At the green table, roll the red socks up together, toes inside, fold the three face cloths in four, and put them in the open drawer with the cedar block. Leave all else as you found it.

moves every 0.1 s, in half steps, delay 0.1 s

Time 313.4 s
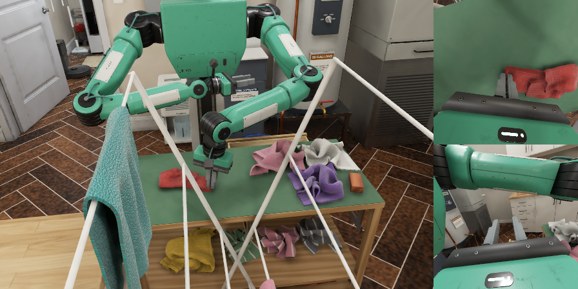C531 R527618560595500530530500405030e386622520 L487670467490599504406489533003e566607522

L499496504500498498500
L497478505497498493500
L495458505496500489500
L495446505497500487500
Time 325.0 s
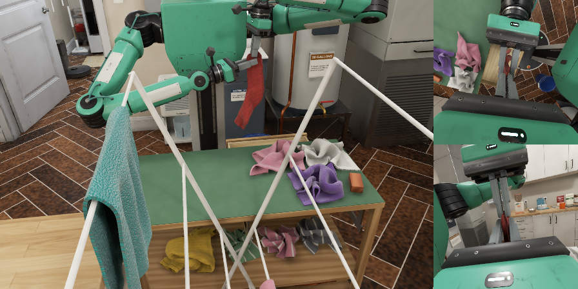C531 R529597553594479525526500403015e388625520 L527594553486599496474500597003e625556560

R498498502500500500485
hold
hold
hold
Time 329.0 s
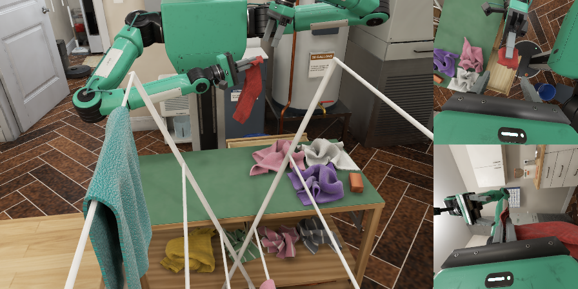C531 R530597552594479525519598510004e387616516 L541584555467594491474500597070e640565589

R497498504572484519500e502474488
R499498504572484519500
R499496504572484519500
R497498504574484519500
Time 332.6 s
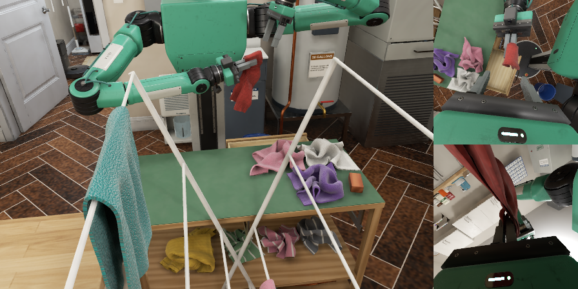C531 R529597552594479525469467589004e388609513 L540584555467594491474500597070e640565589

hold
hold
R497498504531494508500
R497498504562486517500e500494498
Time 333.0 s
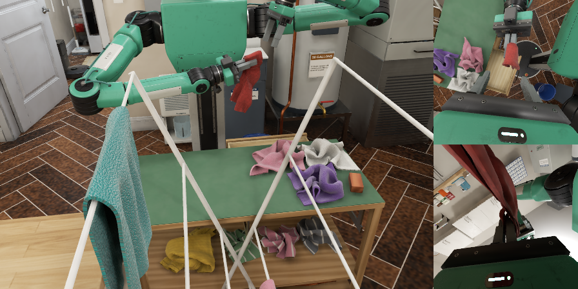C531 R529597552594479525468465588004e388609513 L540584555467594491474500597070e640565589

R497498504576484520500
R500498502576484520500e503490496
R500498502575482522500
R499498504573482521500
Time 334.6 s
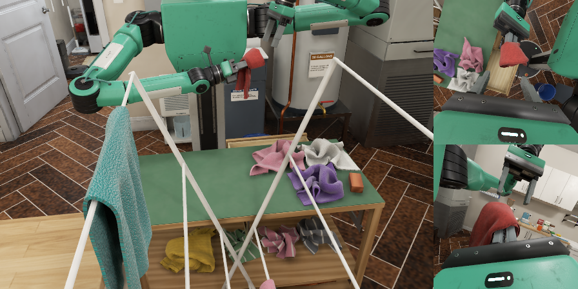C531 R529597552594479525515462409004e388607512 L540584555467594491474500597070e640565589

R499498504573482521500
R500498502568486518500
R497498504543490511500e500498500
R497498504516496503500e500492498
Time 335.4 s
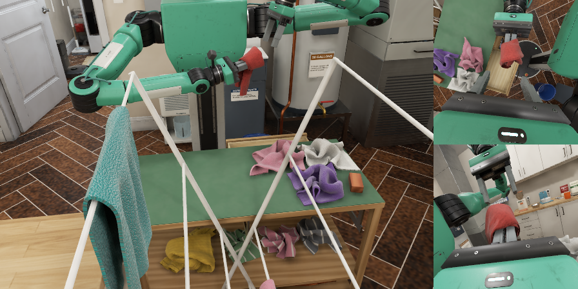C531 R529597552594479525529516406004e388606512 L540584555467594491474500597070e640565589

hold
hold
hold
hold
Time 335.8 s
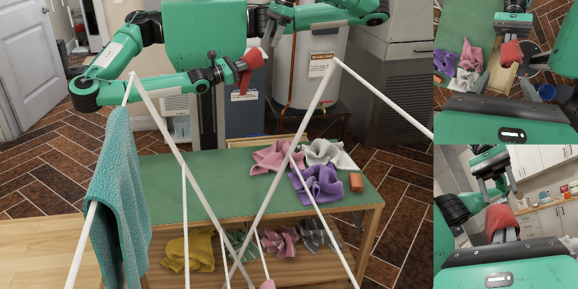C531 R529597552594479525529516406004e388606512 L540584555467594491474500597070e640565589

hold
hold
hold
hold
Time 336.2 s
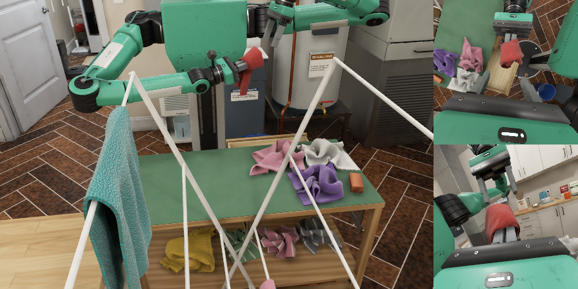C531 R529597552594479525529516406004e388606512 L540584555467594491474500597070e640565589

hold
hold
R497498504494502499500
R497498504465508491500
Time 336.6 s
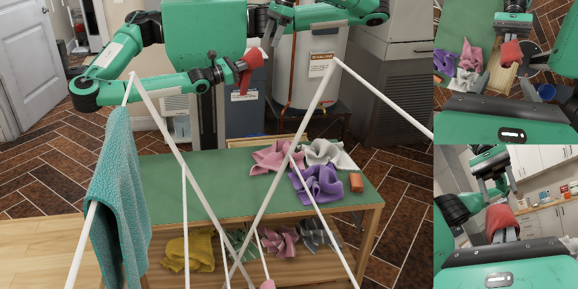C531 R529597552594479525529516406004e388606512 L540584555467594491474500597070e640565589

R497498504434514482500e500500500
R499498504421518478500e503494496
R499498504417518477500
R499498504415518476500e500500500
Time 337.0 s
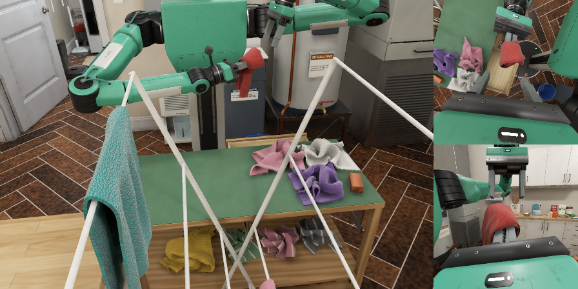C531 R529597552594479525517466408004e388606512 L540584555467594491474500597070e640565589

R497498504415520476500e500504502
R497498504415520476500
R497498504415520476500e500500500
R498498502417518477500
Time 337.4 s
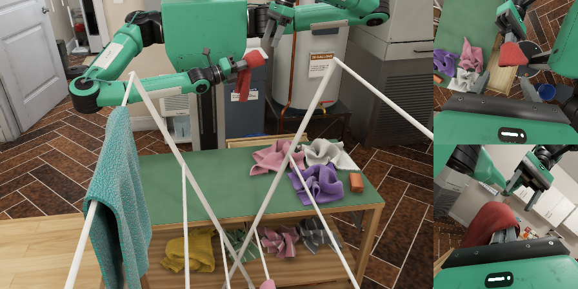C531 R529597552594479525496416446004e388607512 L540584555467594491474500597070e640565589

R499498504415518478500e500500500
R499498504415520476500e500502500
R497498504415520476500
R497498504415520476500
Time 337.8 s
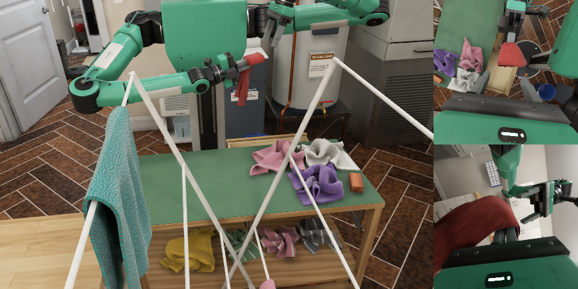C531 R529597552594479525476403508004e388608513 L540584555467594491474500597070e640565589

R497496504415518476500e500500500
R497496504415518476500e500496498
R498502502420518480500e498498500 L498500500
R489518494445510499500 L494506491504500503500
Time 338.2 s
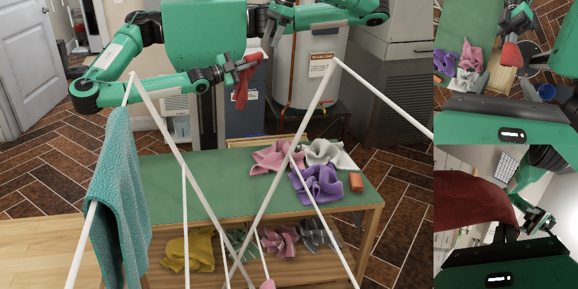C531 R529597552594479525467432566004e388608513 L540584555467594491474500597070e640565589

R478538487474504519500e472450496 L490512482507502506500
R473546482490500529500e471426492 L489516475507502506500
R473548480492500529500e475432495 L489516473507502506500
R475548481492500529500e478442498 L491514476509502506500
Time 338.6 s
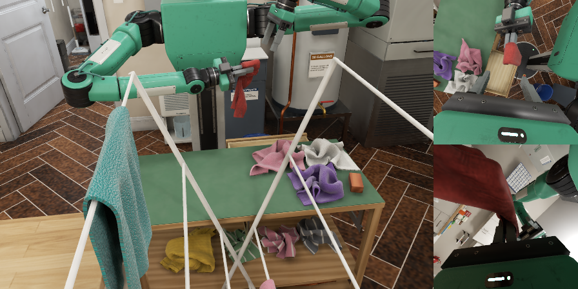C531 R525606549597497526477443579004e381596512 L539588550464593496476494597070e639567586

R475548483492500531500e485436495 L490514478509502506500
R473548482492500531500e491424496 L490516478507502507500
R471550482492502531500e499416494 L488518477507500507500e499508496
R473548482492502531500e507414495 L485524483505500505500e495508483
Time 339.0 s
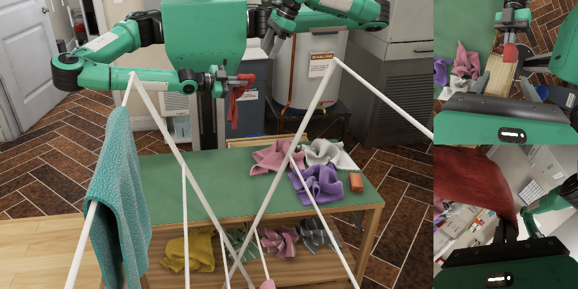C531 R520617544595520526489444582004e379581511 L537592545459591503477487597070e639569583

R471548482492500531500e517414497 L482534488504500503500
R471548482492500531500e523418499 L481538492501500504500
R473544482496502530500 L481538494501500504500
R484526490521514525500 L481538494501500504500
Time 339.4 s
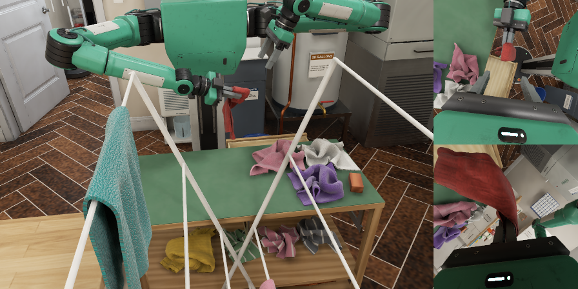C531 R514628539588542524502448585004e383564511 L534599542456590505478483596070e638573580

R492508498547528520500 L479536492503500505500
R498500502560534518500 L479538492
R500498502562534517500 L479538492501500504500
R498498502562536515500 L479538492503502505500
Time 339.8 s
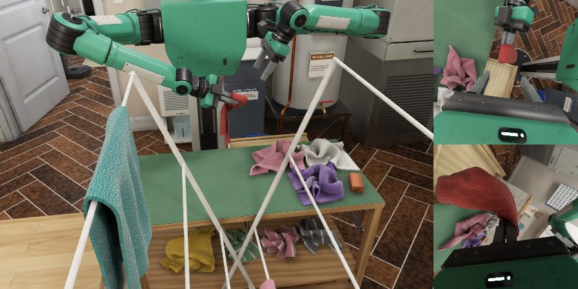C531 R512630538585547523527424559004e385559511 L530608540453588507479481596070e637577577

R497498504560534514500 L481536492
R499498504562534517500 L489522496500500502500
R500498502562534517500
R500498502562534517500
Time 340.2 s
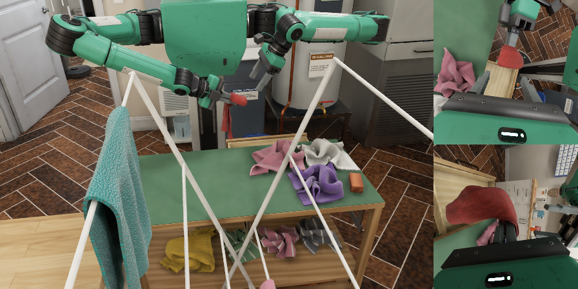C531 R512630538585547523546412509004e385559511 L527615538451587509480479596070e636579575

R498500502562534515500
R498500502560534514500
R498498502562534517500
R499498504562534517500
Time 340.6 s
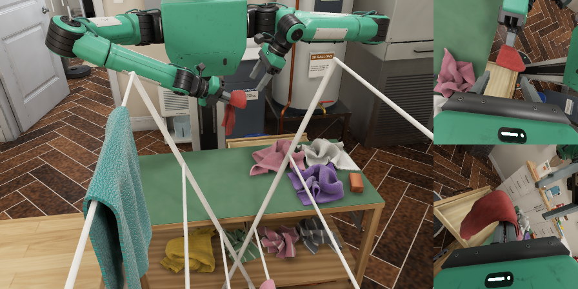C531 R512630538586547523552426457004e385560511 L527614538451587509480479596070e636579575

R499498504560534516500
R498500502560534516500
R498500502562534517500
R498498502562534515500
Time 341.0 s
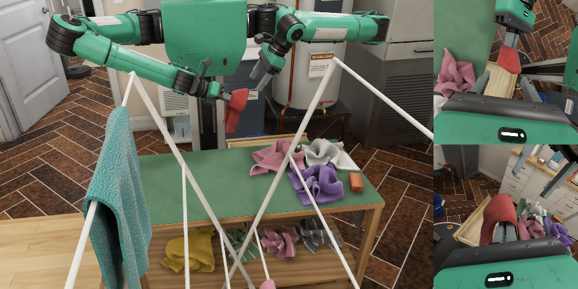C531 R512630539585547523542463417004e385559511 L527614538451587509480479596070e636579575

R498498502560534514500
R498498502562536517500
R498500502562534517500
R500500502562534517500
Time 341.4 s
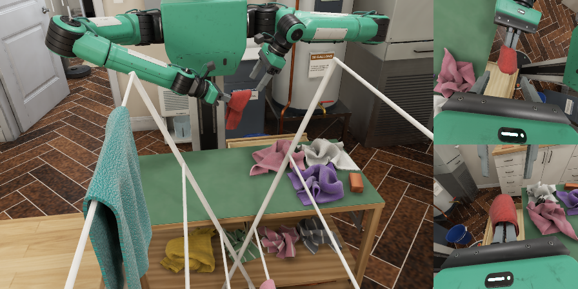C531 R512630538585547523520511403004e385560511 L527614538451587509480479596070e636579575

R500498502558532514500
R497498504535520509500
hold
hold
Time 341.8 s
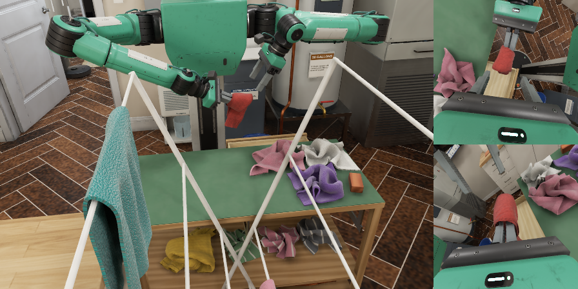C531 R512630539585547523500544410004e385560511 L527614538451587509480479596070e636579575

hold
hold
hold
L498498502
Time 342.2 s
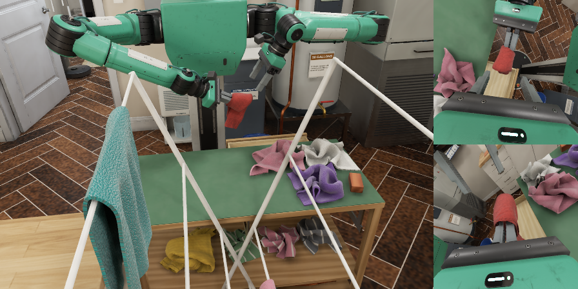C531 R512630539585547523500544410004e385559511 L527614538451587509480479596070e636579575

hold
hold
hold
hold
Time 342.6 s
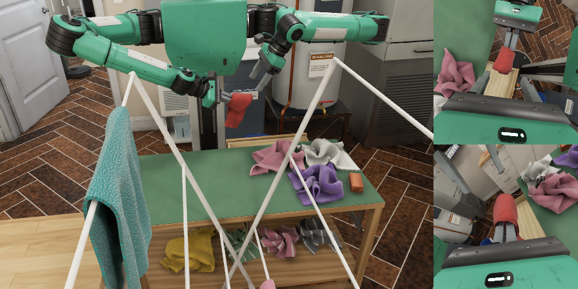C531 R512630539585547523500543410004e385559511 L527614538451587509480479596070e636579575

hold
hold
hold
hold
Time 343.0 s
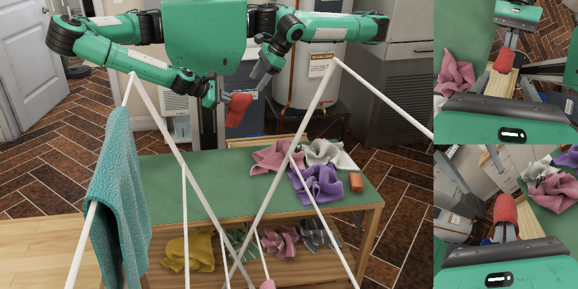C531 R512630539585547523500543410004e385559511 L527614538451587509480479596070e636579575

hold
hold
hold
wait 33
R500498502524514505500
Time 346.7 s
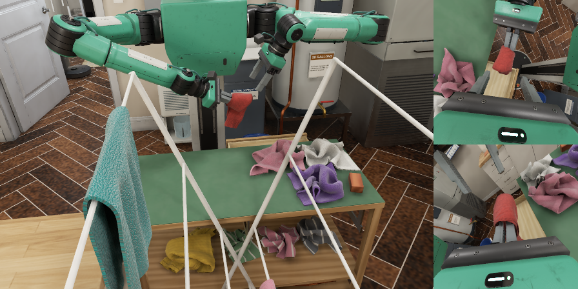C531 R512630539585547523500543410004e385559511 L527614538451587509480479596070e636579575

R498498502547526512500
R498500502556530516500
R498500502556532516500
R500498502556532514500
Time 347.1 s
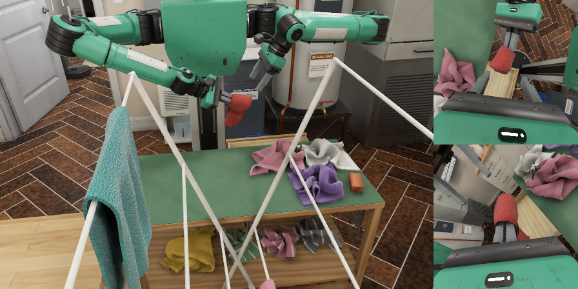C531 R512630539585547523480569431004e385559511 L527614538451587509480479596070e636579575

R498498502556532514500
R498498502554532513500
R497498504554530515500
R499500504554530515500
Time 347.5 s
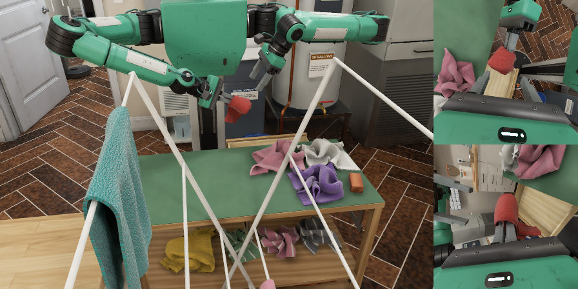C531 R512630538586547522460587472004e385560511 L527614538451587509480479596070e636579575

R500500502554532513500 L500498502
R498498502554532513500
R497498504552528513500
R497500504531518508500
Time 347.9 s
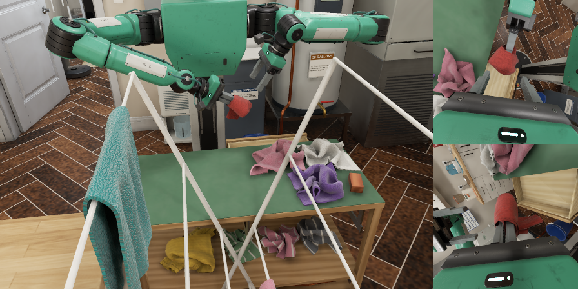C531 R512630538585547522449584519004e384560511 L527614538451587509480479596070e636579575

hold
R500498502502500500500
hold
hold
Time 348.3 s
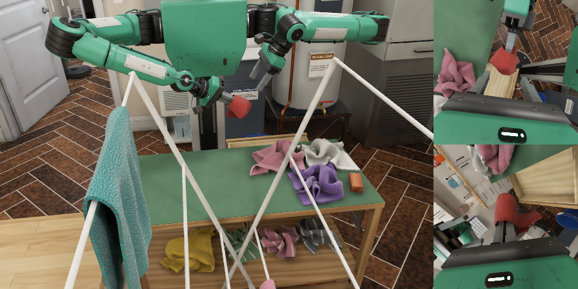C531 R512630538585547523448580530004e385560511 L527614538451587509480479596070e636579575

hold
hold
hold
hold
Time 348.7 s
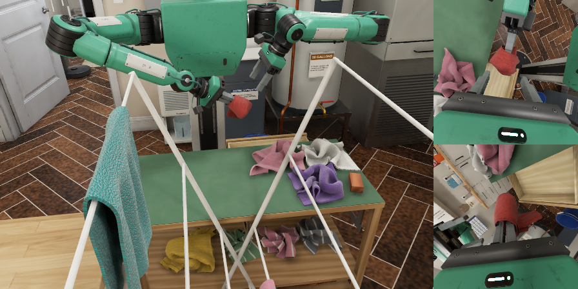C531 R512630538585547523448580530004e385560511 L527614538451587509480479596070e636579575

hold
hold
hold
hold
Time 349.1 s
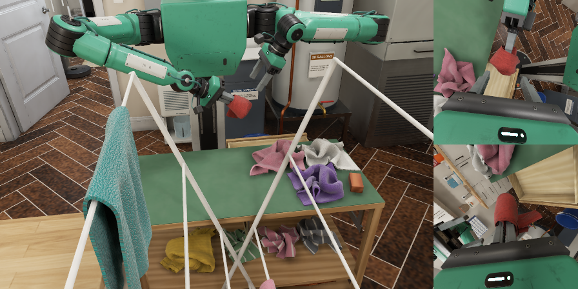C531 R512630538585547523448580530004e385560511 L527614538451587509480479596070e636579575

hold
hold
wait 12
R497500504494498499500
R497500504469484492500
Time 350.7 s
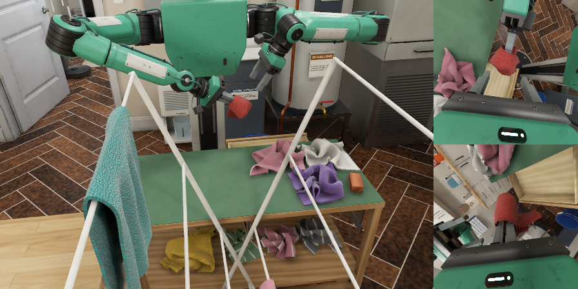C531 R512630538585547523448581528004e385560511 L527614538451587509480479596070e636579575

R498498502444468484500
R500498502432460482500
R500498502428460481500
R500498502428460481500
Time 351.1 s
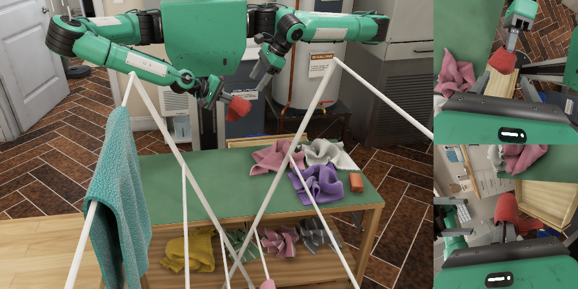C531 R512630538585547523459587474004e385560511 L527614538451587509480479596070e636579575

R498498502428460481500
R498498502428460481500
R498498502428460481500 L500498502
R500498502428460481500 L508494502500500498500
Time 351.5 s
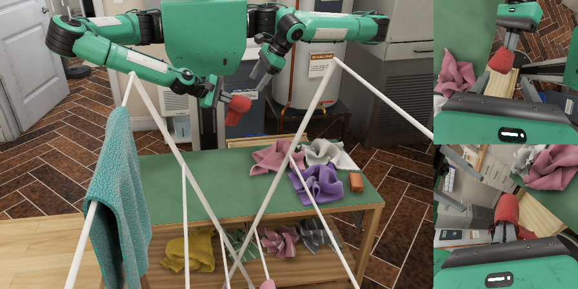C531 R512630538585547523487562423004e385560511 L527614538451587509480479596070e636579575

R500498502428460481500 L516490503499500494500
R500498502426460481500 L520488504499500494500
R502496502435464480500 L520488504499500494500
R522490502462478478500 L520488504498500491500
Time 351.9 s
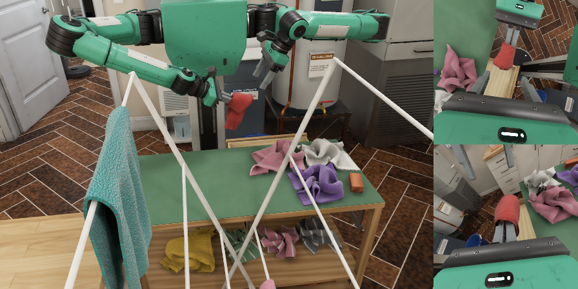C531 R513630539586546523518513403004e385560511 L531612538455589508479480596070e637578577

R544484503491494476500 L518488504498500491500
R555482503505500475500 L518488502499500494500
R555480503507502475500 L518488502499500494500
R553478503507502475500 L511492504
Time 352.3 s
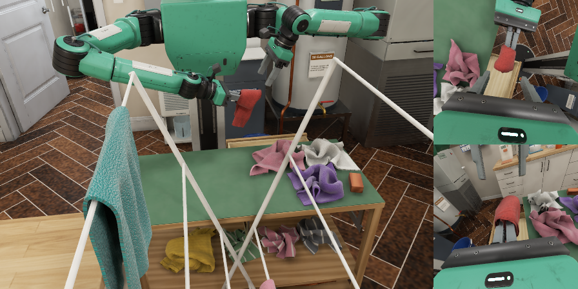C531 R524626539592531524523508403004e386579508 L536610538460591507478483596070e638576579

R547480501511504476500
R528488502529508490500 L498498502
R508494502548512506500
R499496504558512514500
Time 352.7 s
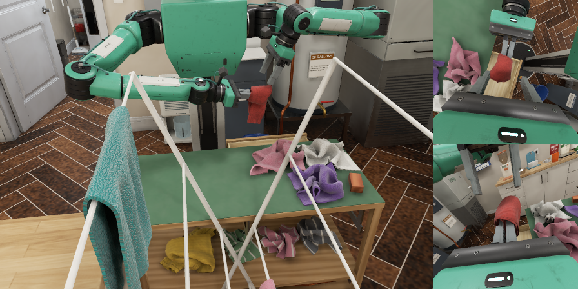C531 R531624538595519523518527405004e388594509 L536610538460591507478483596070e638576579

R497500504560512514500
R498500502560512514500
R498500502562512515500
R497498504562512515500
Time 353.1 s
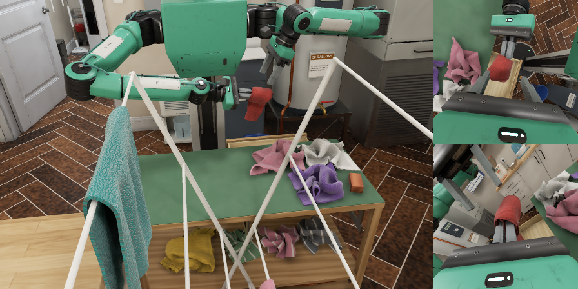C531 R531624538595519524505568427004e389594509 L536610538460591507478483596070e638576579

R497498504560514514500
R498498502558514514500
R498498502560512514500
R498498502562512515500
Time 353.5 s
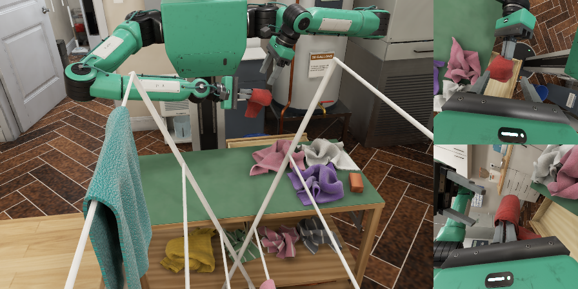C531 R531624538595519524490593465004e388594509 L536610538460591507478483596070e638576579

R497500504562512515500
R497500504560512516500
R498498502558512516500
R497498504558514514500
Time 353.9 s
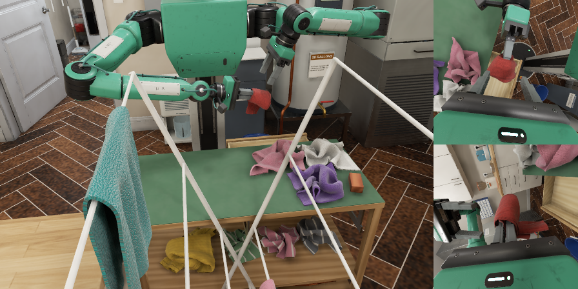C531 R530624538595519524478597511004e389593509 L536610538460591507478483596070e638576579

R497498504560514514500
R497498504560512514500
R500498502556512514500
R500500502535508509500
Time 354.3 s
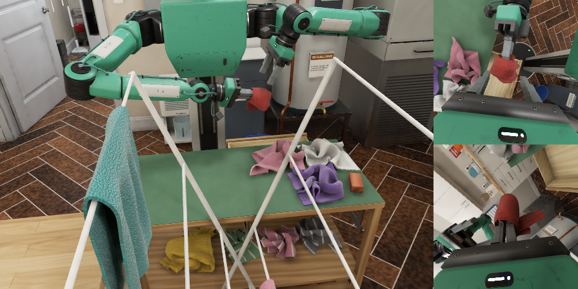C531 R531624538595519524471578555004e388594509 L536610538460591507478483596070e638576579

hold
R497498504
hold
hold
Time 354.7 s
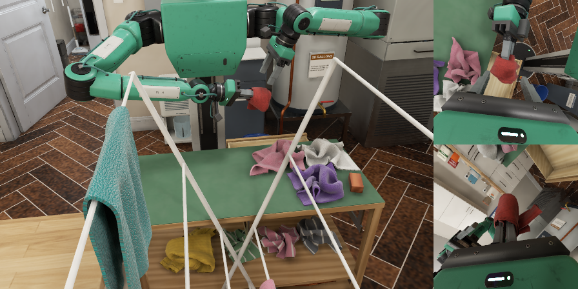C531 R530624538595519523470575559004e388595509 L536610538460591507478483596070e638576579

hold
hold
hold
hold
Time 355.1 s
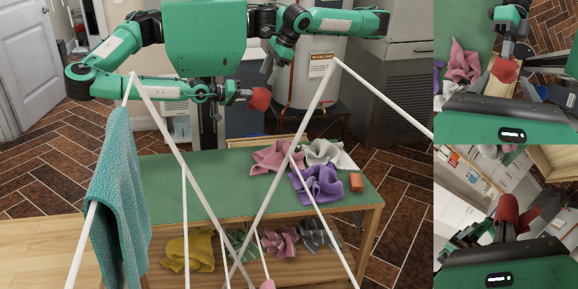C531 R530624538595519524470576558004e388595509 L536610538460591507478483596070e638576579

hold
hold
hold
hold
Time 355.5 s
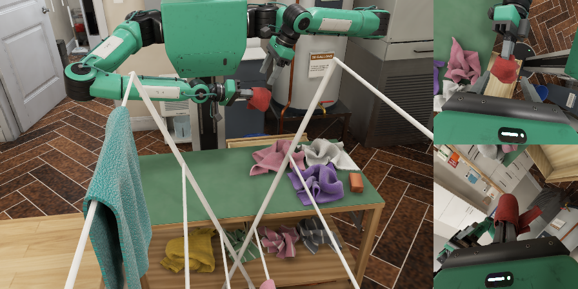C531 R530624538595519524470576558004e388594509 L536610538460591507478483596070e638576579

hold
hold
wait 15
R498498502459492490500 L502486502498500498496
R498498502419482479500 L505474503498500498493
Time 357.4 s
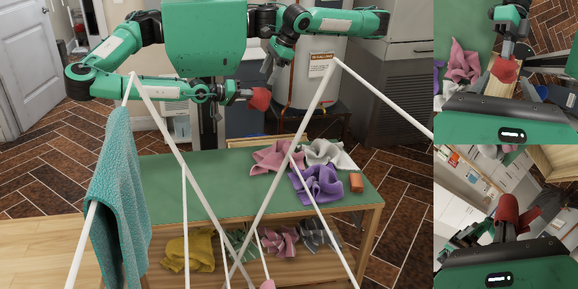C531 R530624538595519523472583549004e388595509 L537609538461592507478483596066e638576579

R499498504403480476500 L505468503496502497500
R499498504403480476500 L506466501496502497497
R498498502405480476500 L506468501
R498498502403478476500 L505468503498500498496
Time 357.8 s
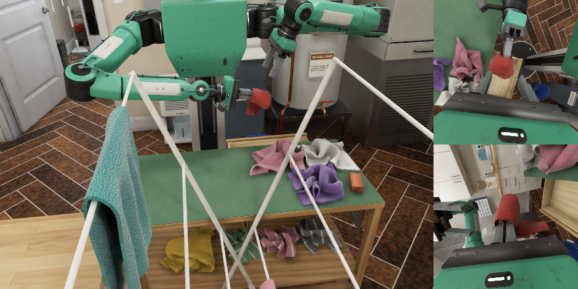C531 R530624538595519523487596476004e388595509 L538602538462592506478485597060e638573580

R498498502403478476500 L505468503497502495500
R498498502403480476500 L505468503497502495497
R498498502405480476500 L506470501
R498496502405480476500 L506470501498502498497
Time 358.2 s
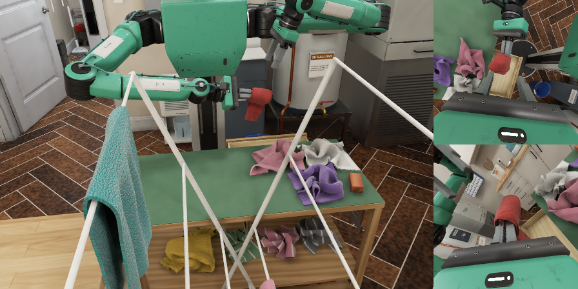C531 R530624539595519524510555417004e388594509 L540595538464593504479487597053e637571579

R500496502401480476500 L505468503496502497500
R500498502401480476500 L504470503496500497500
R498498502405480476500 L504480503498500498500
R498498502405480476500 L501492504498502498500
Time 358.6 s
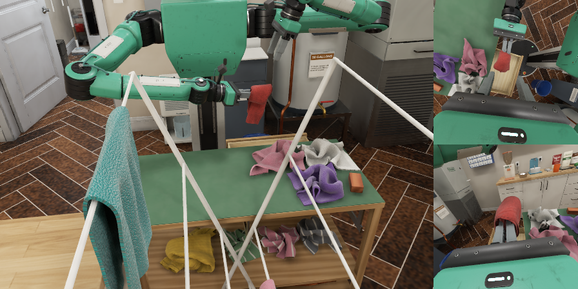C531 R531624539595519524527482405004e388594509 L542590539466594503479490597050e637569579

R498498502403480476500 L501498504499502496500
R498498502403480476500 L501498504499500496497
R498498502403480476500
R500494502409482475500 L499498506498500498500
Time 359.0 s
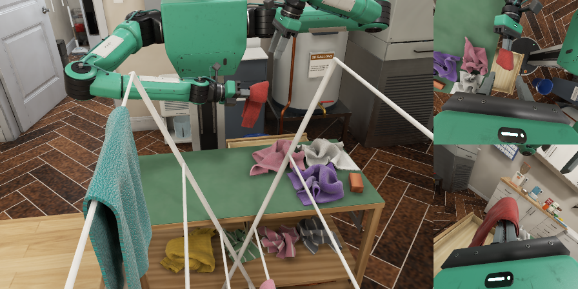C531 R530624538595519524529420448004e388593509 L543590539468595502480491597047e637569579

R507478504438490475500 L501496506
R515464505470498476500 L501496504498500498500
R519456506487502475500 L499498504499502496500
R519454506489504473500 L499498504
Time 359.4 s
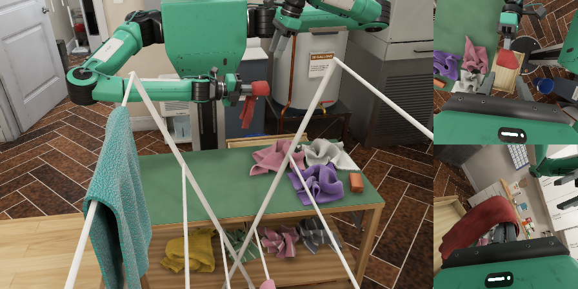C531 R534617539597509522514404477004e389602510 L543589540470596502480492598047e637568579

R519454506487504473500 L501496504
R519454508487504473500 L501496504498500498497
R519454508489502475500 L501496504499500496500
R515458505483502474500 L501498504499500496500
